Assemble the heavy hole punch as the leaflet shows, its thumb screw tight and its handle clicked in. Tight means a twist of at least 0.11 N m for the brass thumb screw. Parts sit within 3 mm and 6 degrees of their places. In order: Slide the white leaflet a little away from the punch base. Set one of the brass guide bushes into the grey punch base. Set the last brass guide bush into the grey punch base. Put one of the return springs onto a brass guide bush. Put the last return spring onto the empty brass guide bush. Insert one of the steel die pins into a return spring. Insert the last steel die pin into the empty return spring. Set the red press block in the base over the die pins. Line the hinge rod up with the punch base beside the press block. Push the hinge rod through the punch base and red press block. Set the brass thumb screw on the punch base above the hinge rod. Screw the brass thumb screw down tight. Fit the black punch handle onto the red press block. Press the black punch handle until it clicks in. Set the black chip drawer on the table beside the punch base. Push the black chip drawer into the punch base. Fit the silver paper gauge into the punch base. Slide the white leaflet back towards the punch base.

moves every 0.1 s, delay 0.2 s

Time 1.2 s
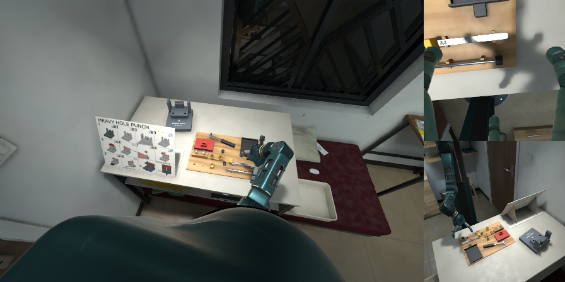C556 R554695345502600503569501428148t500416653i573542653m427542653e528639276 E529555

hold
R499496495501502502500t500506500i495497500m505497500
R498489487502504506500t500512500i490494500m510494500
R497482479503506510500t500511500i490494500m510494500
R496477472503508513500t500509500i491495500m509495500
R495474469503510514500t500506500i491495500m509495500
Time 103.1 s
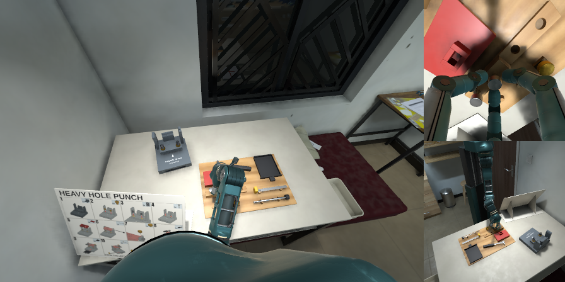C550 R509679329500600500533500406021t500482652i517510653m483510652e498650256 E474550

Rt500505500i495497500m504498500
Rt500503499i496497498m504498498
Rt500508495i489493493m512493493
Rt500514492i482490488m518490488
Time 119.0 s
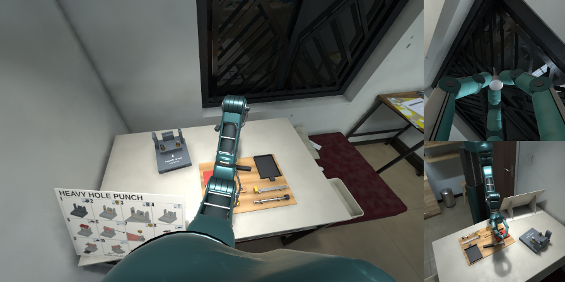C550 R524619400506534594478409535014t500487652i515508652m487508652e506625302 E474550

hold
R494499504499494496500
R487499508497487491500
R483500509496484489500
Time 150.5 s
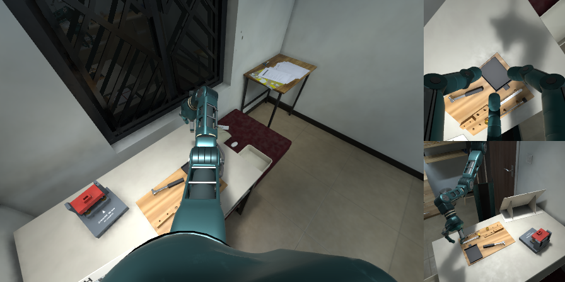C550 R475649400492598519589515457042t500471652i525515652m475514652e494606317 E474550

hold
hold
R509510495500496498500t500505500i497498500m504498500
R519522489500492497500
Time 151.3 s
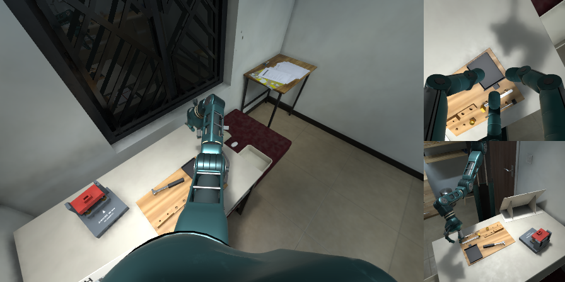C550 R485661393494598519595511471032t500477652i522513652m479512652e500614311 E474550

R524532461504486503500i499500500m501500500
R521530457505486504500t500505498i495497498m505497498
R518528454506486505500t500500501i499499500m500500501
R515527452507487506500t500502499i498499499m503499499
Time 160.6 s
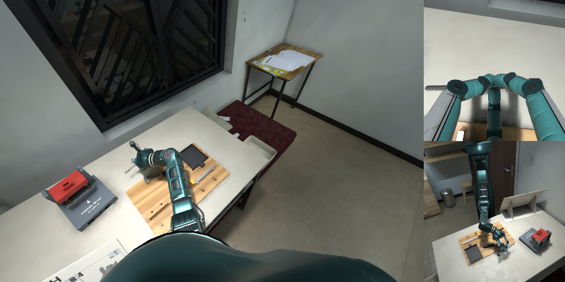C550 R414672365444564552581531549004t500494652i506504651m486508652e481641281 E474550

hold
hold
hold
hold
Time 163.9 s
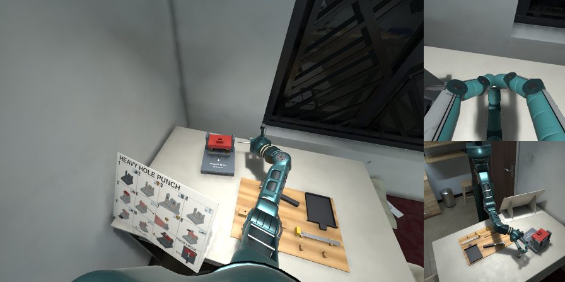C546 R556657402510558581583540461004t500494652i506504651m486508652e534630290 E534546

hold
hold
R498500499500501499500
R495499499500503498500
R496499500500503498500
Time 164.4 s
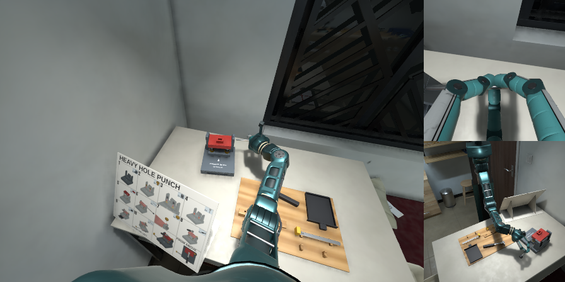C546 R556656403510558581583540461004t500494652i506504651m486508652e533630291 E534546

R498499500
hold
hold
R500501500
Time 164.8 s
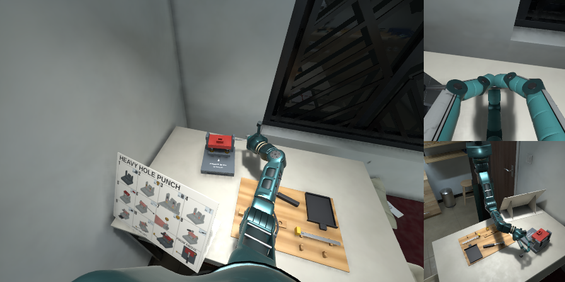C546 R555656403514558581583538459004t500494652i506504651m486508652e532632290 E534546

R499502500
hold
hold
hold
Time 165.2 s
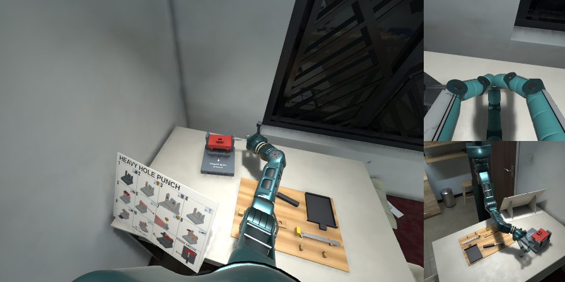C546 R554657403514558580583538459004t500494652i506504651m486508652e531632290 E534546

R500499500500500501500
R500498500
R499498500500500500500
R497499501
R496500501
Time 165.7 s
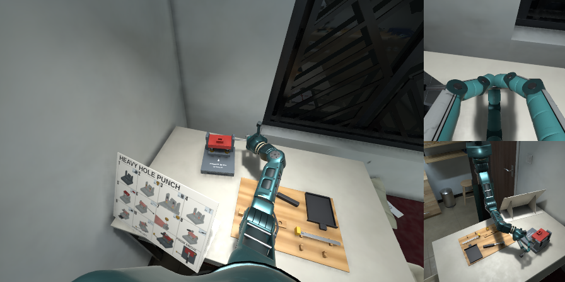C546 R554656403513558580582539459004t500494652i506504651m486508652e531632290 E534546

R497500500
R498500500
hold
hold
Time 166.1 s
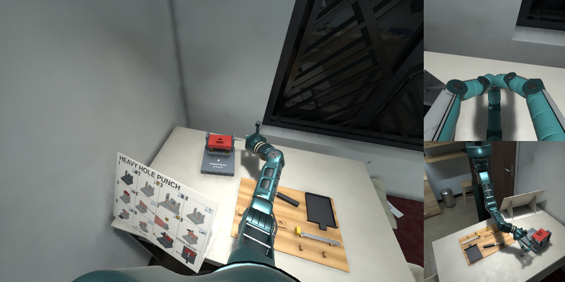C546 R553656403513558580582539458004t500494652i506504651m486508652e531632290 E534546

hold
R491500501
R481500502
R476500502
R477499502
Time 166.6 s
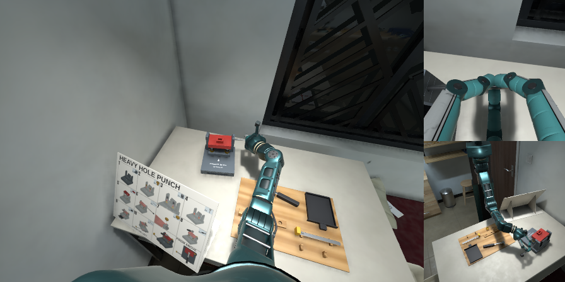C546 R550656403513558580582539458004t500494652i506504651m486508652e529633290 E534546

R478499502
R480499502
R488500501
hold
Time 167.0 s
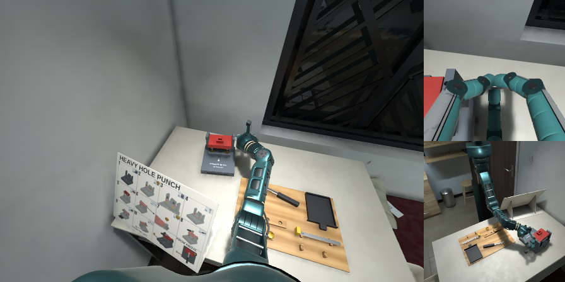C546 R541656404513558580582539458004t500494652i506504651m486508652e524635289 E534546

hold
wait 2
R500500500m514492492
Rt500505496i495497496m509495494
R500500499t500493499i505503500m501500498
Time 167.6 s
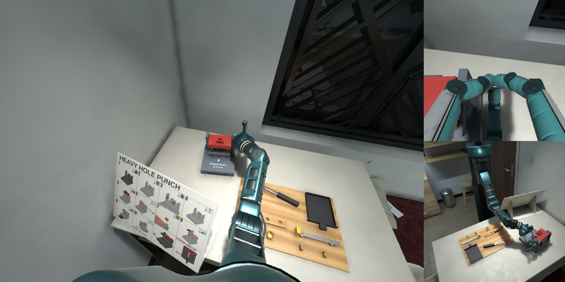C546 R539656405513558580582539458004t500494652i506504651m486508652e524635289 E534546

Rt500486500i513507502m495503500
Rt500483501i513508502m494503500
R500498498i511506502m494503501
R500493490t500495501i505503501m497502501
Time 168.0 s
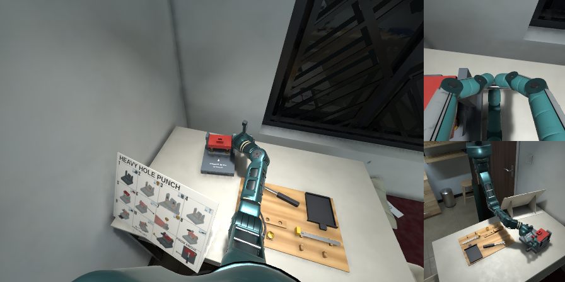C546 R539656404513558580582539459017t500484652i513508651m484509652e524635289 E534546

R503489482
R517493481t500501500
R533499484
R543504487
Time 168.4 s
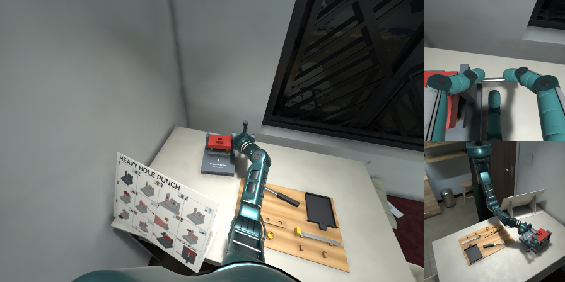C546 R540653399513558580582539459031t500476653i520512653m479512653e524638284 E534546

R544506490
R540507494
R534508499
R520511507
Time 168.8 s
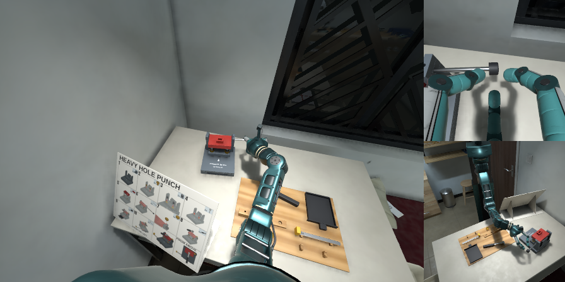C546 R557655394513558581582539459031t500477653i520512653m479512653e532636284 E534546

R507512514
R497508512
R491502506
R483500502
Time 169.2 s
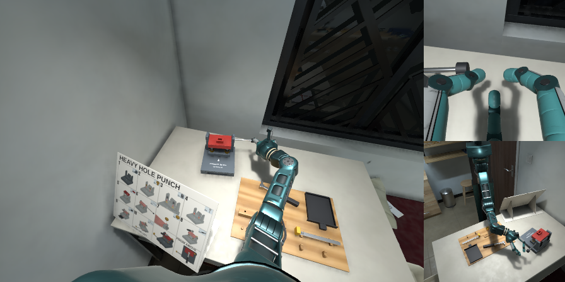C546 R564659398513558581582539459031t500477653i520512653m479512653e536631288 E534546

R476500501
R472500502
R471500503
R471500503
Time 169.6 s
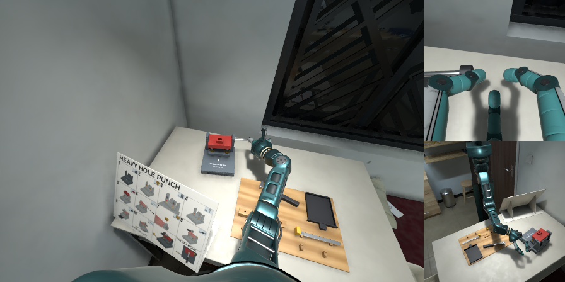C546 R557659399513558580582539459030t500477652i520512653m479512653e531634287 E534546

R472501502
R478500502
R484500502t500499500
R486500502
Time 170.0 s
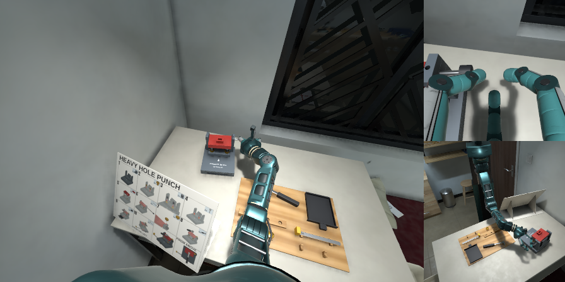C546 R545660400513558580582539458030t500477652i520512653m479512653e525637285 E534546

R485501502t500494502
R488501502t500491504
Rt500487505
Rt500483506
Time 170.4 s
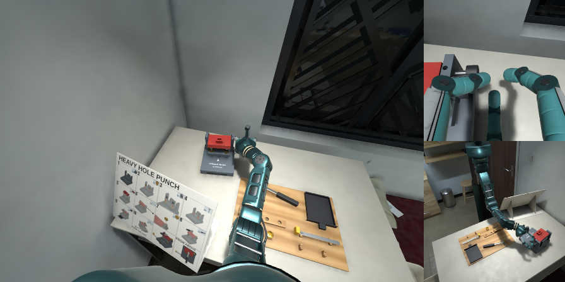C546 R540659401514557581582539458024t500487648i520512653m479512653e523638285 E534546

Rt500481507
Rt500478508
Rt500476508
Rt500475508
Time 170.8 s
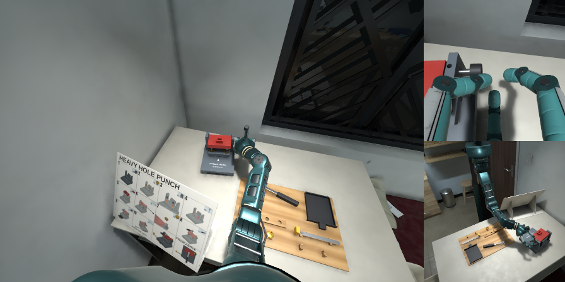C546 R540659400514558581582539458024t500487648i520512653m479512653e523638285 E534546

R495501504t500473508
R503501504t500472508
R511500503t500471507
R514497500499497500500t500472506
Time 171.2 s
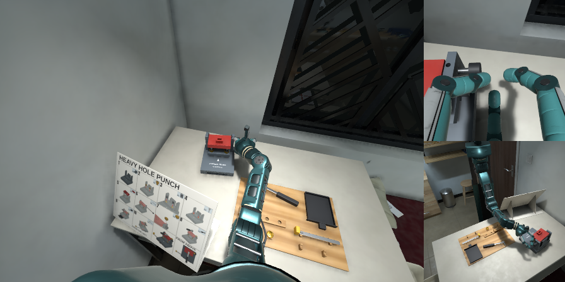C546 R541659400514558580582539458026t500484650i520512653m479512653e523638285 E534546

R510492494498493501500
R497483482497488503500t500485502
R485470473497486504500t500491501
R476463470498487504500t500507499
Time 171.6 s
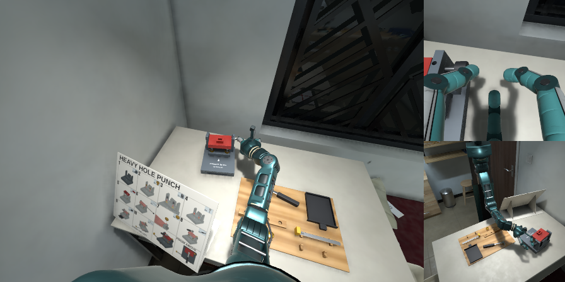C546 R546658396508560580584539463041t500462656i520512653m479512653e528637284 E534546

R471461472499487504500t500518497
R467465474499488503500t500518497
R463470475498488502500t500512497
R457477476497487502500
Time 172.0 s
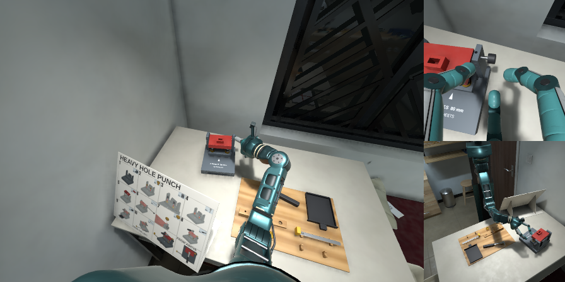C546 R535642385489561578588543478036t500468655i520512653m479512653e528639281 E534546

R453488480497485502500
R455510490497485502500
R462530502498486502500
R473542511498488502500
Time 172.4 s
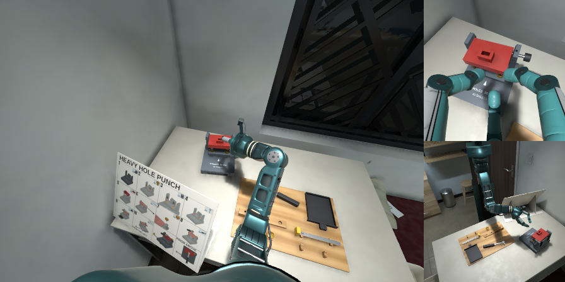C546 R516635376473563573589544494031t500476653i520512653m479512653e524640281 E534546

R480545515499490502500
R486539513499493501500
R491529509499496501500
R496515505500498500500
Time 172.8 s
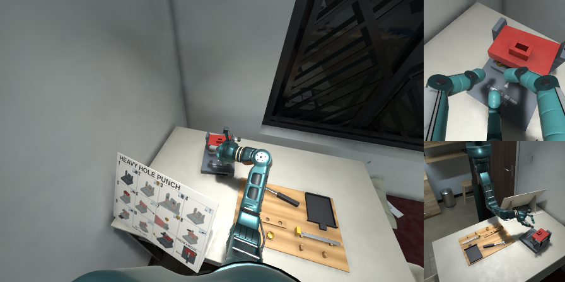C546 R505653380460564566588547507031t500476653i520512653m479512653e521639283 E534546

hold
hold
hold
hold
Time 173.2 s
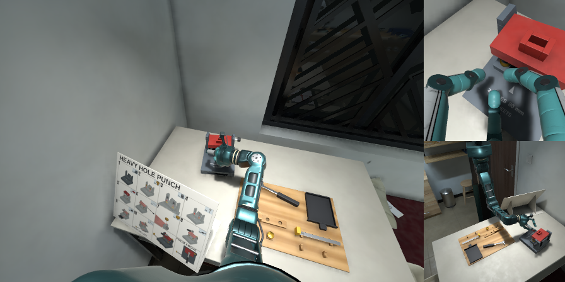C546 R503659382459564564588547510031t500476653i520512653m479512653e521638285 E534546

R500499504
R501499509
R501499511
R501500510
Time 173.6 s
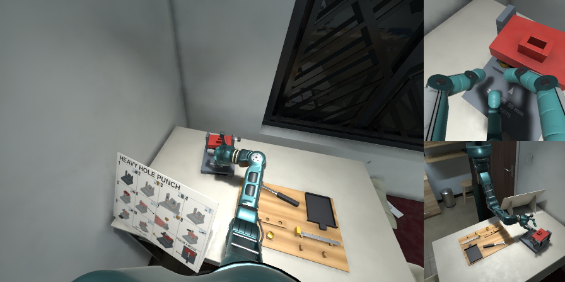C546 R503658384459564564588547510031t500476653i520512653m479512653e522637286 E534546

hold
R500500503
hold
R500501502499500501500i503502501
